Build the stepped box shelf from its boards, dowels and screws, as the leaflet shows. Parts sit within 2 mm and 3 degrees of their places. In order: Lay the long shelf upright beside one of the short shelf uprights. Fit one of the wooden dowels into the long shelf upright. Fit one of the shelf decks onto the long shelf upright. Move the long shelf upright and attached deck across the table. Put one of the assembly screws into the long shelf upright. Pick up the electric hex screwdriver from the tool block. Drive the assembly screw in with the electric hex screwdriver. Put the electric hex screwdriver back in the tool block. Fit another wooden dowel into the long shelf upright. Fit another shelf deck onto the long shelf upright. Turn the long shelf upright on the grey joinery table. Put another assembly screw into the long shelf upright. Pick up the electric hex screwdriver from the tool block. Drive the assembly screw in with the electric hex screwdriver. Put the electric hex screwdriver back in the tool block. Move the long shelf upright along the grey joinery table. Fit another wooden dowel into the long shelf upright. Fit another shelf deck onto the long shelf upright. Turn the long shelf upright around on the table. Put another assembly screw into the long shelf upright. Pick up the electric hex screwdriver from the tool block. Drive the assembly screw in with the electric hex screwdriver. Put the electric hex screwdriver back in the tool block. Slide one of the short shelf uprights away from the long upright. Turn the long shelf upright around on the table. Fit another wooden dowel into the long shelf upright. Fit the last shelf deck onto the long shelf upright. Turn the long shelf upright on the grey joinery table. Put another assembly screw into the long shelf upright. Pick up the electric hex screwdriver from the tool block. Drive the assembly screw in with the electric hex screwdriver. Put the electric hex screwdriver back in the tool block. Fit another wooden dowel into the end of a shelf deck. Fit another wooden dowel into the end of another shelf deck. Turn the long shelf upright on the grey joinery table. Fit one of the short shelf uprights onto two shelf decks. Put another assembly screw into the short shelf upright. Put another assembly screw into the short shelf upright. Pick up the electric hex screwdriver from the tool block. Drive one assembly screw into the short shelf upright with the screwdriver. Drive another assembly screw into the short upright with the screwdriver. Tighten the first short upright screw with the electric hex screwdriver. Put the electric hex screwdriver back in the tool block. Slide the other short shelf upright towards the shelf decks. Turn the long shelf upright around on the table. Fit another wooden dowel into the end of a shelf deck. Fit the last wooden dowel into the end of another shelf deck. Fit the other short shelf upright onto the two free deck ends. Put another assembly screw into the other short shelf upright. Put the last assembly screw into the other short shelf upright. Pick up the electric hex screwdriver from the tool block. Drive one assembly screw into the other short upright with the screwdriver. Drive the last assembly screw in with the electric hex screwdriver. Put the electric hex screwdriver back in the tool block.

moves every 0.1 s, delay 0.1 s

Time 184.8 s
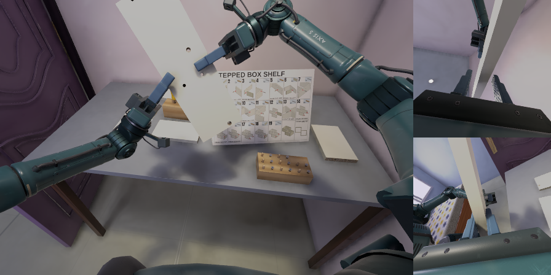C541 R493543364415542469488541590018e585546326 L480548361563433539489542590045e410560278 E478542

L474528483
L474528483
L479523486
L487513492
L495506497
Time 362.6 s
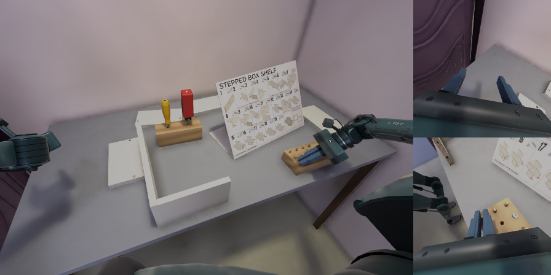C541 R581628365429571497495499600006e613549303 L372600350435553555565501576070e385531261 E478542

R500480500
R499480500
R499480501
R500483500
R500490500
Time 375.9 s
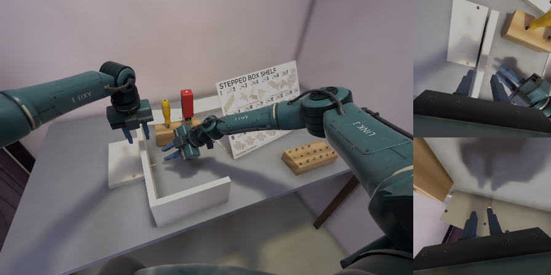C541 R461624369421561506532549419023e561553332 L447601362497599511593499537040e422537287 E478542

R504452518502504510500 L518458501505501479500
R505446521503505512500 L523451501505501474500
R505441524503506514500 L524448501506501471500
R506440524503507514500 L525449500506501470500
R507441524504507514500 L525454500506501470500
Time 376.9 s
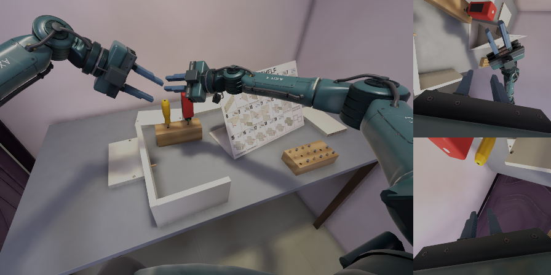C541 R468563393406516531486563423023e578547329 L468559363573563527558423526040e405539279 E478542

R509442527504508516500
R509445527504508516500
R508456522503506513500
R506467516503505510500
R503483508
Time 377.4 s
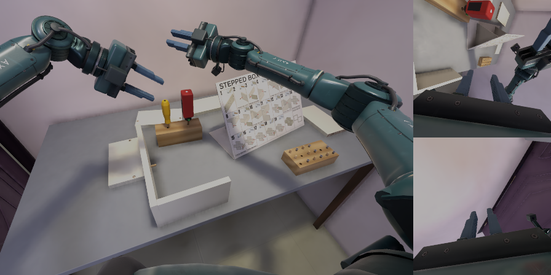C541 R472537405409491542462560430023e576549330 L468559363573563527557422526040e404539279 E478542

R501495503
hold
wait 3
R499500499
hold
hold
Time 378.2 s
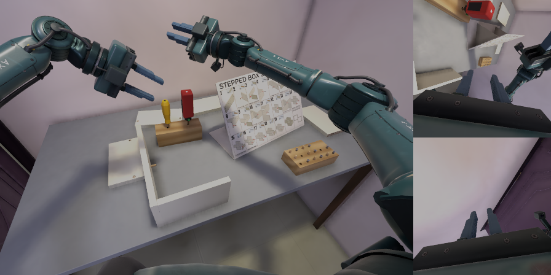C541 R473533408411487544457560432023e574550330 L468559363573563527557422526040e404539279 E478542

hold
B500499500
B501496499
R500500500 B502492499
B504488499
B505484498
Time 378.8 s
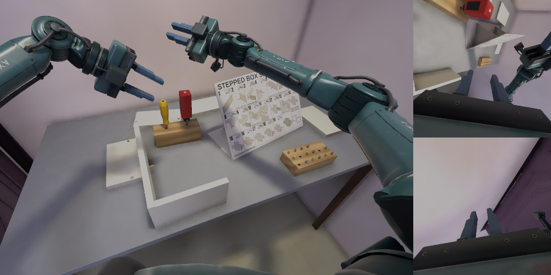C541 R472533407411487544458560432023e574550330 L468559363573563527557422526040e404539278 E478542

B506481498
B507477498
B508474497
B509471496
B510469496
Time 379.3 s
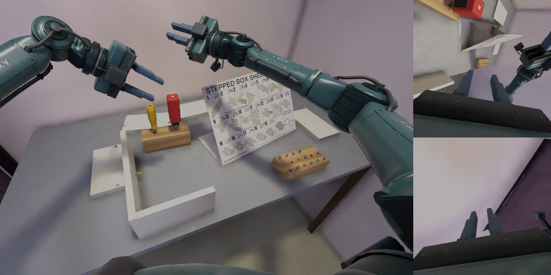C541 R472533407411487544458560432023e573550329 L468559363573563527557422526040e403539278 E478542

B510466497
B511464496
B511463496
B511463496
B511462496
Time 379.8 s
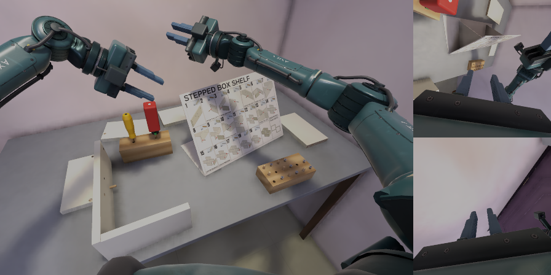C541 R472533407411487544458560432023e572550329 L468559363573563527557422526040e403539277 E478542

B512461496
B512462496
B512463496
L500500500500500499500 B511464496
B510465496
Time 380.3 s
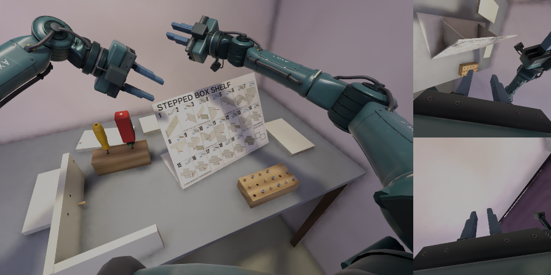C541 R472533407411487544458560432023e573550329 L468559363573563527557422526040e403539277 E478542

B510468496
B509470496
B508473497
B507476498
B507479498
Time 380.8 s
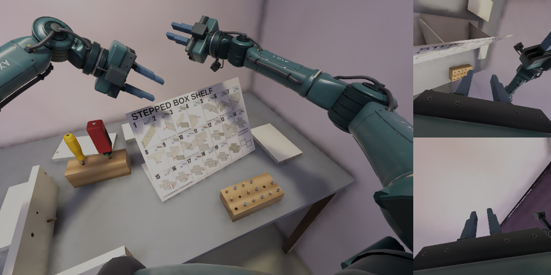C541 R472533407411487544458560432023e573550329 L469559363573562527557422526040e403540278 E478542

B505483498
B504487498
B503491499
B502494499
L499500500
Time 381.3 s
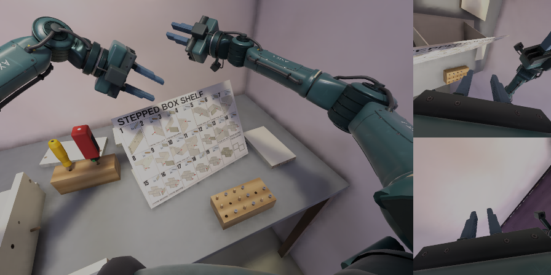C541 R472533407411487544458560432023e574550330 L469559363573562527557422526040e404540279 E478542

hold
hold
hold
hold
hold
hold
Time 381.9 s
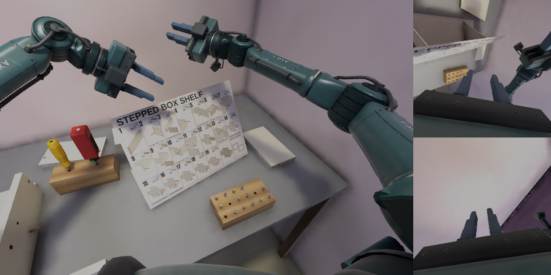C541 R472533407411487544458560432023e574550330 L468559363573562527557422526040e405540279 E478542

R505499500506499495540
R512499500513497489540
R519499500519496484540
R522501500523495480540
R526503501524494479540
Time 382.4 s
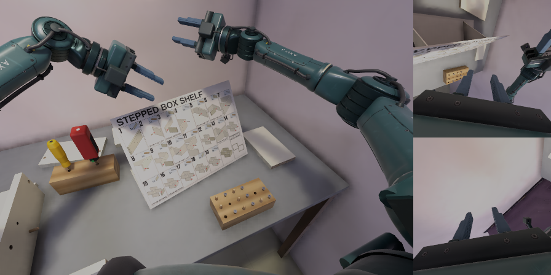C541 R478532407408494538473580446048e577547329 L468559363573562527557422526040e404540279 E478542

R528506501524493479540
R530509501523492478540
R531510501523491478539
R534512502522490478500
R535515502521489478500
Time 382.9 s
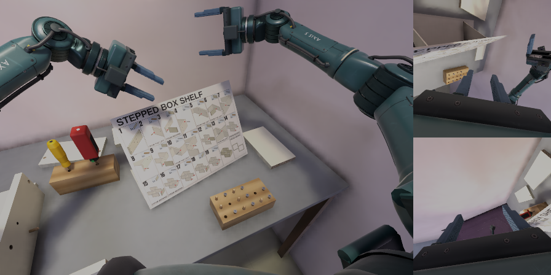C541 R494537408405518526515598487093e582540328 L469559363573562527557422526040e405540279 E478542

R536517502521489478500
R538519501521488478500
R539522501519487477500
R540524501518486477500
R540527500517484477500
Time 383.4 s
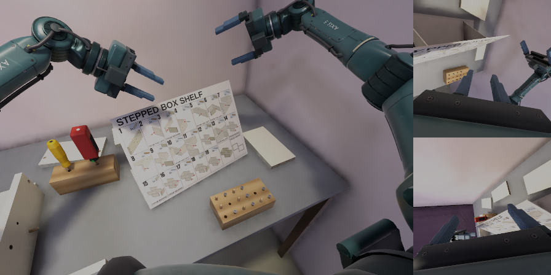C541 R513546409412544519548584527110e583536328 L468559363573562527557422526040e404540279 E478542

R540528500516484477500
R540530499514483476500
R540532497513482475500
R538535495512481475500
R538537494510481475500
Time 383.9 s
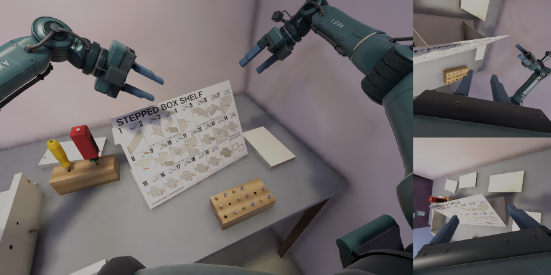C541 R534561409434574513562545564110e582533328 L468559363573562527557422526040e405540279 E478542

R536538493508480475500
R534540490506480475500
R531543488503479475500
R528544485501479475500
R522545482499480475500e504504498
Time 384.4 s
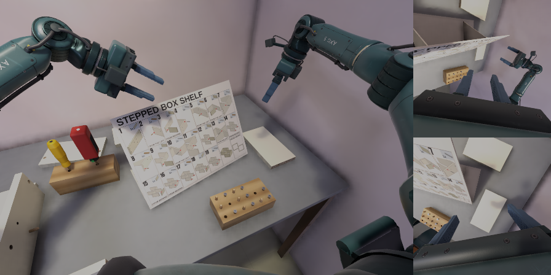C541 R554583404470595506544508589110e585535327 L468559363573562527557422526040e404540279 E478542

R518545480497481476500
R512537482496484481500
R506527487496489486500
R503514493498495492500
R501505497
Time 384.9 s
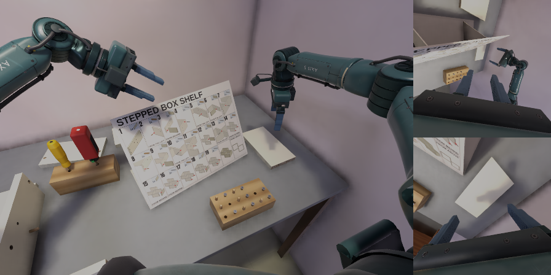C541 R562604396508600499515500599110e585538327 L469559363573562527557422526040e404540279 E478542

R500500499500500500500
hold
hold
hold
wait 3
R502513501
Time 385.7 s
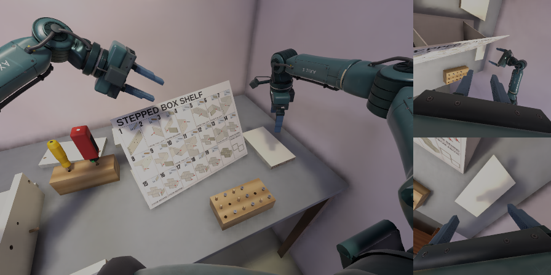C541 R562605395511599498514500599110e585539327 L468559363573562527557422526040e404540279 E478542

R503527502
R504538503
R504541503500499500500
R504540503
R503536503
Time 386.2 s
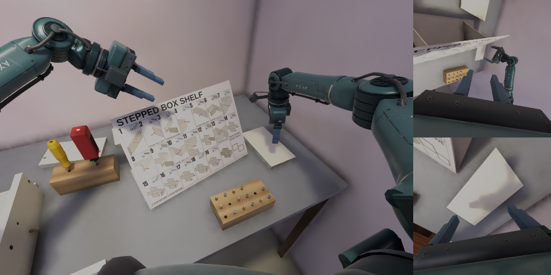C541 R564620396510599498513501599110e582546328 L469559363573562527557422526040e405540279 E478542

R502528502
R502520501
R501515500
R500514500
R500514500
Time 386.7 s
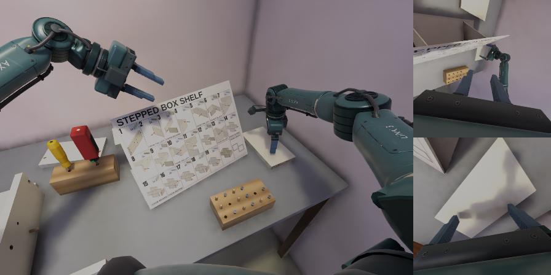C541 R565635397510599498513500599110e576554329 L468559363573562527557422526040e404540279 E478542

R500512500
R500508500
hold
hold
R503508486500503500500
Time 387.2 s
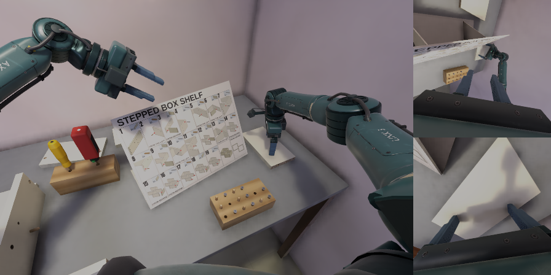C541 R565637397510599499513500599110e573556329 L469559363573562527557422526040e405540279 E478542

R505507472500507500500
R508507463500509499500
R509507460500509499500
R510507460500509499500
R511506460500510499500
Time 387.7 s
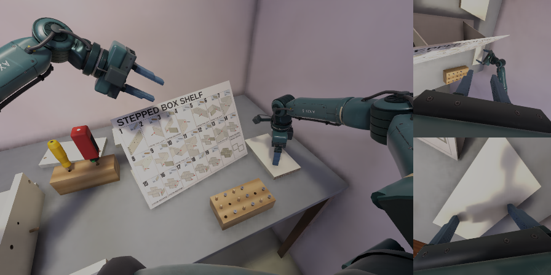C541 R568637382509600498526500596109e590551323 L469559363573562527557422526040e405540279 E478542

R512506460500510499500
R512506461500510499500e525491482
R512506461500510499500
R511506461500509499500
R511506464500509499500
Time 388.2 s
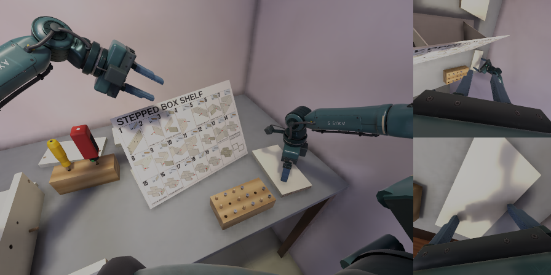C541 R572637365509600496542500591109e605546313 L469559363573562527557422526040e405540279 E478542

R510506469499508499500
R507506480
R504506490
hold
hold
hold
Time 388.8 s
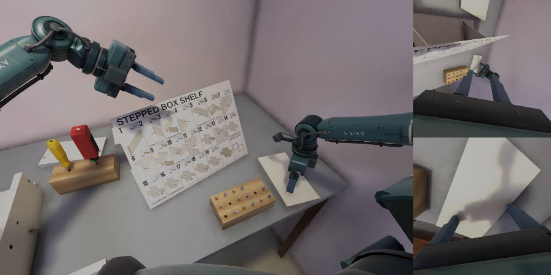C541 R576637354508600495551500586109e612544305 L469559363573562527557422526040e405540279 E478542

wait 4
R505506492499507499500
R508506488499514499500
R509506485499517499500
R508506482499517499500
R509505474499514499500
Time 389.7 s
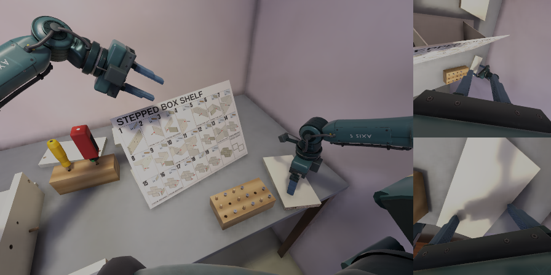C541 R578637350507600494566500575109e614544303 L469559363573562527557422526040e405540279 E478542

R509505468499512499500
R508505468499513499500
R505505473499515499500
R503505483499514499500
R501504491499512499500
